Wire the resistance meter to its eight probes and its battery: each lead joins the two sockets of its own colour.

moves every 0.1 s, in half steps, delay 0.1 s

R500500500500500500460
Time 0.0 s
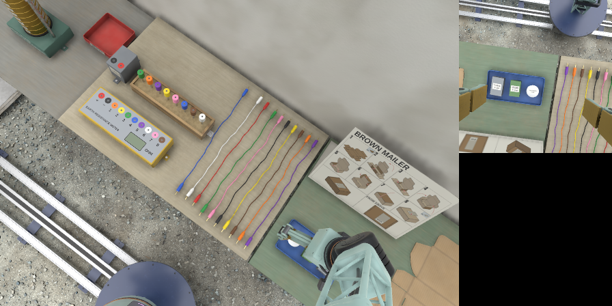C573 R585751245500600500418500558176e518575210

R485500510500500500460
R462500525499500501460
R436500544496500502460
R418502557493500504460
R404504566492500506460
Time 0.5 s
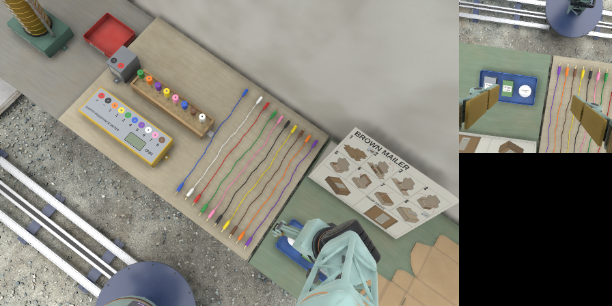C573 R576751251499600498419501558133e515574213

R398510569492500509460
R395516569492500509460
R395520571492500511460
R397522573490500513460
R397526573490500513460
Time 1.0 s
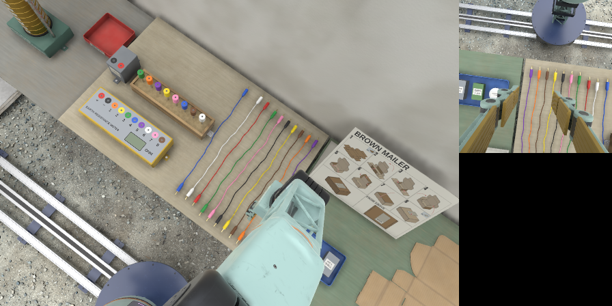C573 R550754270495599489419502558061e505575228

R397530570490500513470
R397532570490500513500
R400534570490500513500
R398538571493500513500
R397538570493502513500
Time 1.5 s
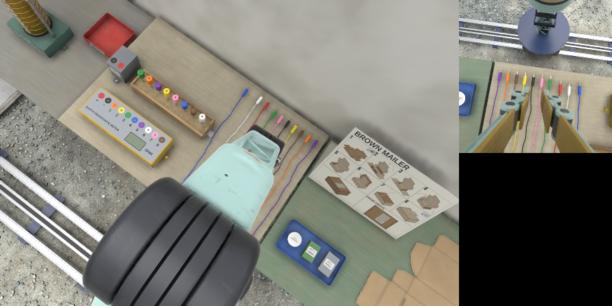C573 R524762288487597478418503557024e498582248

R400536570492502511500
R400536570492502511500
R400536567495500511500
R409532560497502509500
R423528551499502507500
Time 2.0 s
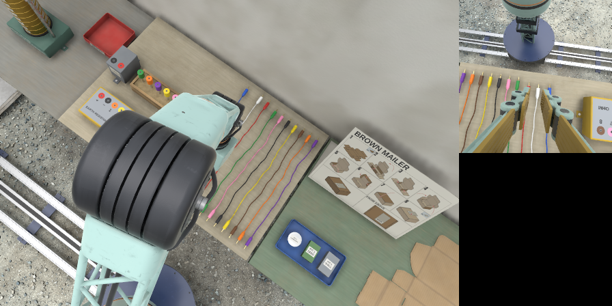C573 R498771305481593469418502557024e489592269

R450518535
R478508517
R497502503503502506500
hold
hold
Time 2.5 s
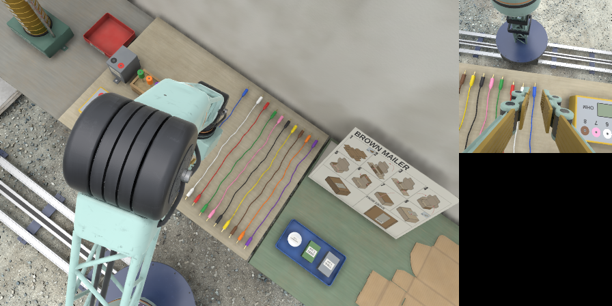C573 R490774312479593469418501558024e485597277

R497516494493500507500
R493540490480498515500
R491560489469496520500
R491560489464494523500
R493556490464494523500
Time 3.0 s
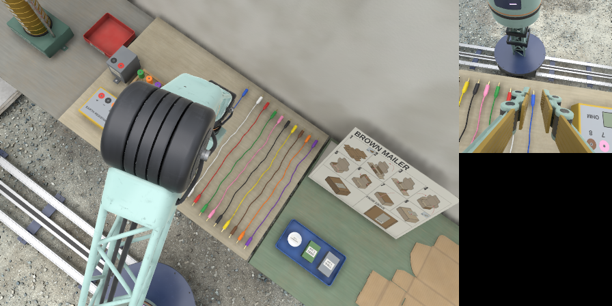C573 R488782309470584455417500556024e490607286

R496556493464496523500
R494562492466496520500
R494570492469496520500
R493572490476496516500
R496570493486498509500
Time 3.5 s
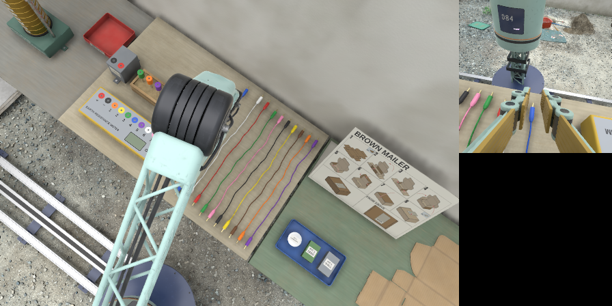C573 R487797308458561432415500552024e499641308

R498558496
R499532499
hold
hold
hold
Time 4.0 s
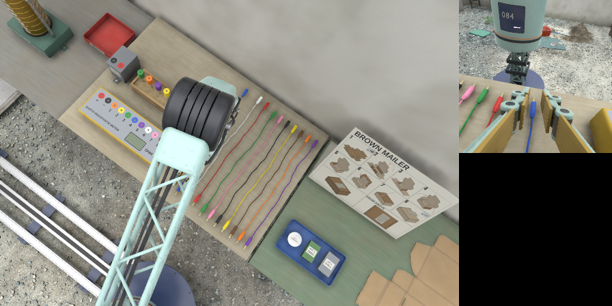C573 R486807307457556429415500552024e502656314

R503516500503502500500
R503530500504504498500
R503538500
R500534500
R501528501
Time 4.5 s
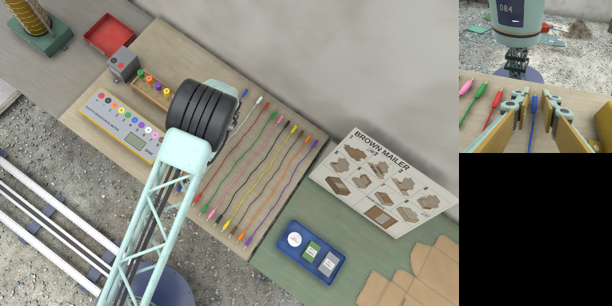C573 R487813307456558431415500553024e503658314

R500518500
hold
hold
R500500500500502500476
hold
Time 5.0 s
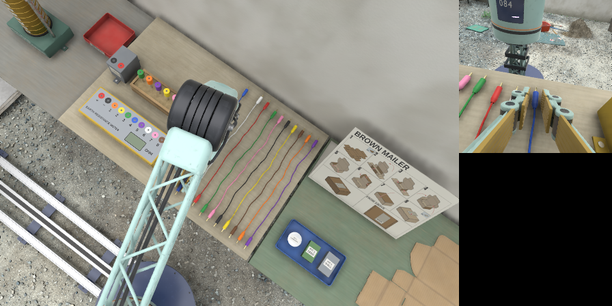C573 R487816307456558431416500553024e504661316

R500500500500500500500
hold
hold
hold
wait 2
R503472503
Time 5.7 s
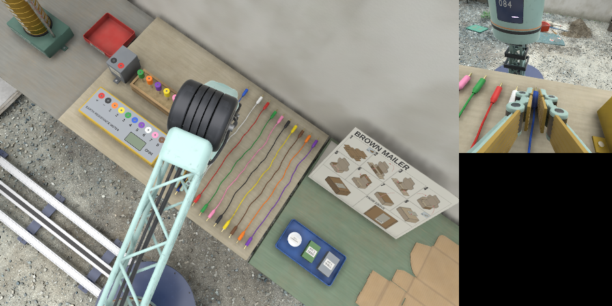C573 R487816307456558431416500554010e504661316

R506440508501500499500
R512408517508500494500
R517394525514500491500
R526386539520500488500
R534384552524500484500
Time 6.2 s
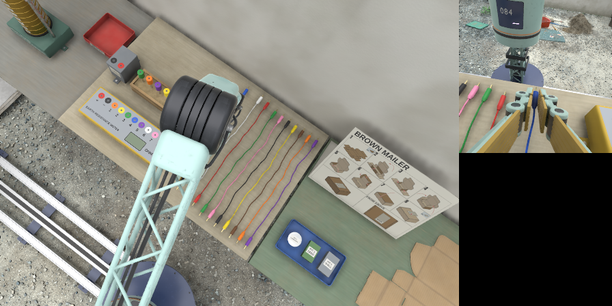C573 R489800310458564435416500554010e501644309

R541388559526500481500
R542392563531500480500
R542396566533502477500
R542400566535502475500
R547408570539500474500
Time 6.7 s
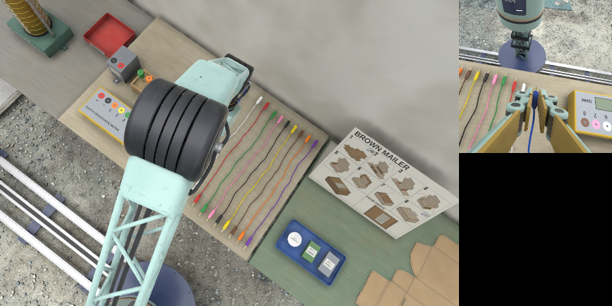C573 R499771325471584455416500555010e494612289

R550418573540500472500
R551430577540502472500
R553442581543502472500
R555456584545500471500
R556466587545500471500
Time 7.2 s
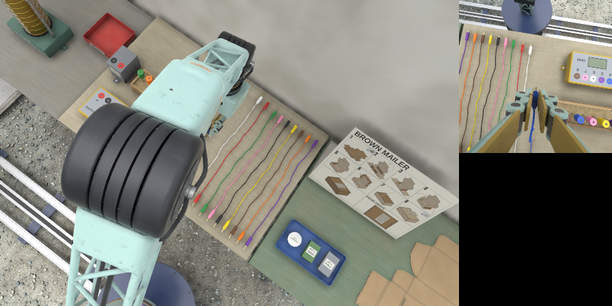C573 R512751344492599486417501556010e485592271

R550476592543502469500
R540482597542502471500
R509488597540500472500
R479494594538500475500
R453498569531500480500
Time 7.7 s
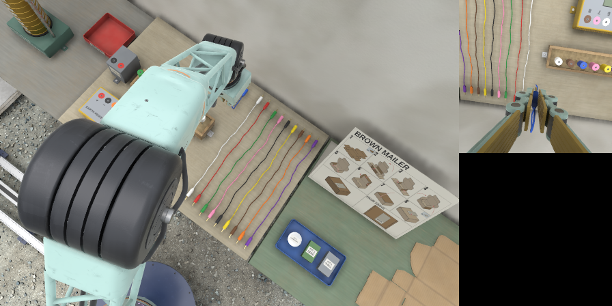C573 R523744367515597520418501557010e480586265

R440504539524500484500
R438508518518500490500
R442512511513500493500
R451516505508500494500
R456516502508500494500
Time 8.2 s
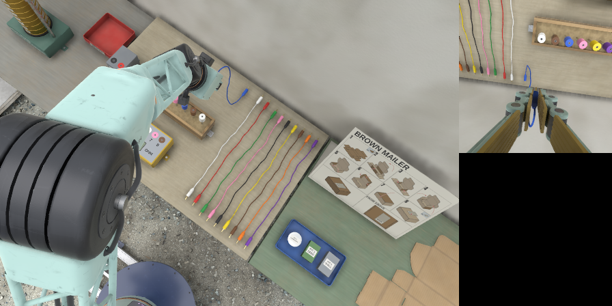C573 R510744378528588538418501558010e468585266

R459516499508500497500
R459518497508500497500
R460520492507498496500
R460524489507500496500
R460524489506500497500
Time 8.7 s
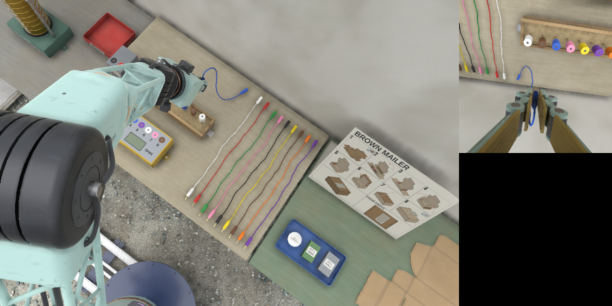C573 R499749378531584544418500558010e461585268

R450544488504500498500
R443566484501500499500
R447588488
R463598489501500499500
R480588495
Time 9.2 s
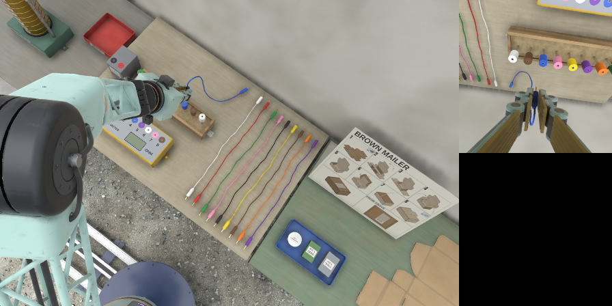C573 R486762375534581547418500558010e454591276

R490570496
R497540497
R500518500
R500502500499500501500
hold
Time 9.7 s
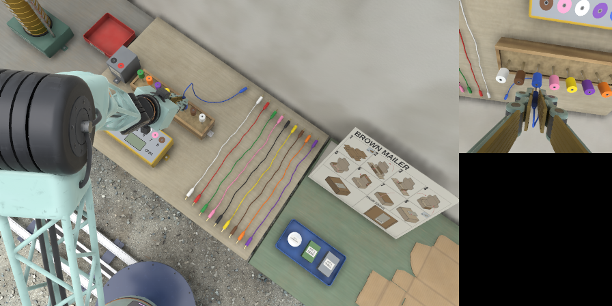C573 R484777374534581548418500558010e453600287

hold
hold
R500506500
R500512500
R500518500
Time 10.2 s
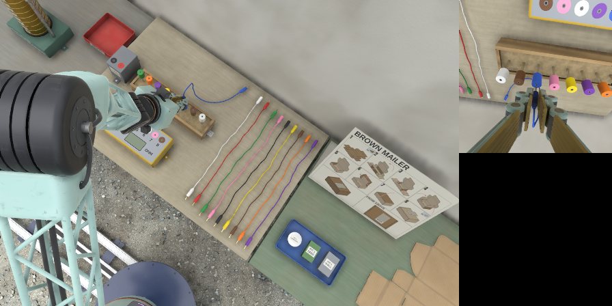C573 R484778374534581547418500558010e453600287

R499520499
R499522501
R500524500
R500526500
R500528500
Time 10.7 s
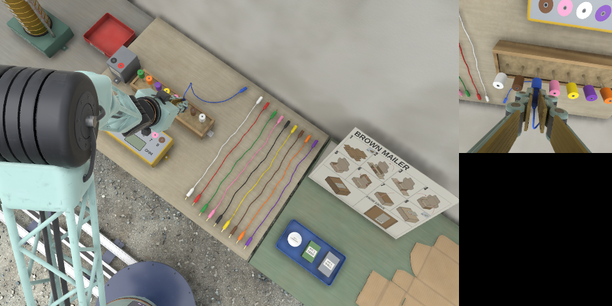C573 R484782374534581548418500558010e453604291

hold
R500516500
R500506500
R500496500
R500494500
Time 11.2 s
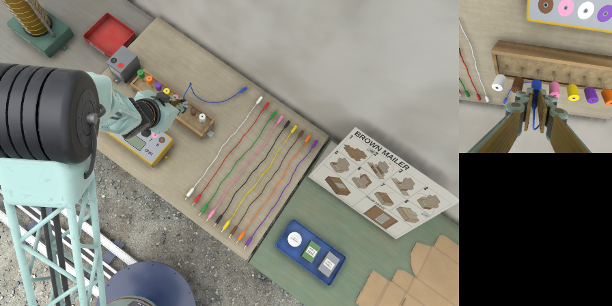C573 R484783374535580548419500558010e452605292

hold
hold
R500498500500500500510
R500500500500500500507
hold
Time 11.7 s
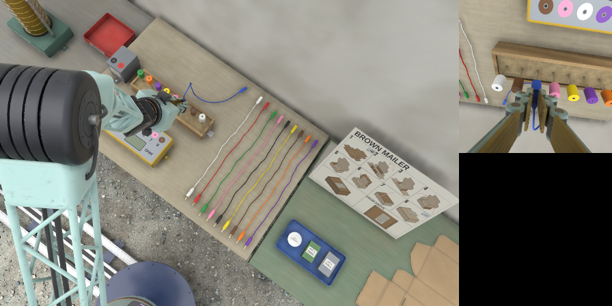C573 R484783374533582547418500558010e453604291

R499498499
R496490493
R490478485
R483460475
R480444469500502500506
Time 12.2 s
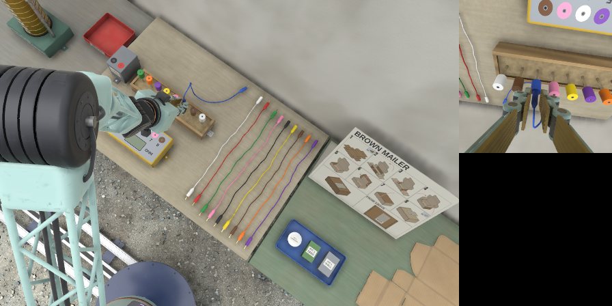C573 R483781373533581548418500557018e452602289

R484424468
R495412473497504500500
R522402491497506500500
R548404516499508501500
R579430542499510501500
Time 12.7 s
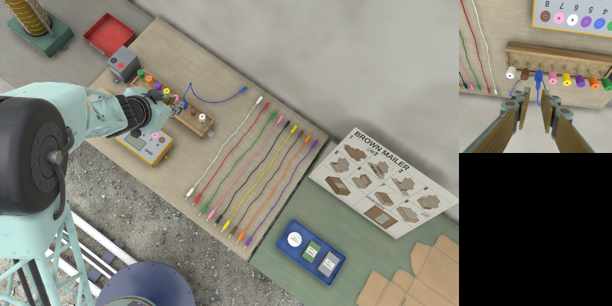C573 R481761366535581547420500559024e450588273

R595458560500510500500
R602488573499512499500
R602500576501512499500
R601508577501514499500
R602516579503514497500
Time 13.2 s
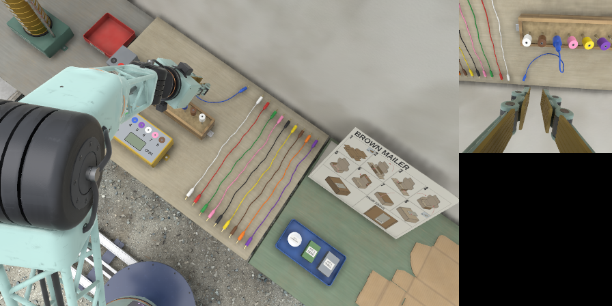C573 R504751381537583542425500567024e462589273

R599526579503514497500
R596536576503512497500
R593550570504512496500
R586566563504512496500
R573586551504512496500
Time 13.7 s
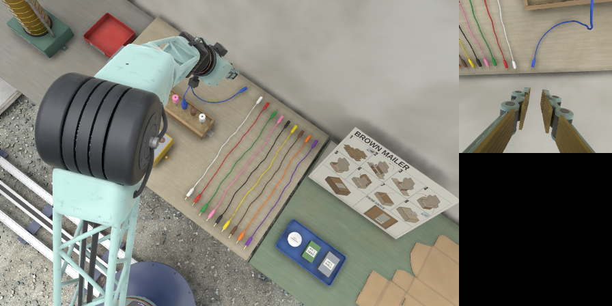C573 R528760399541583537434500575024e474605288

R560602541504512496500
R543616527504510496500
R529622516503508497500
R516618504503506497500
R508608500503504497500
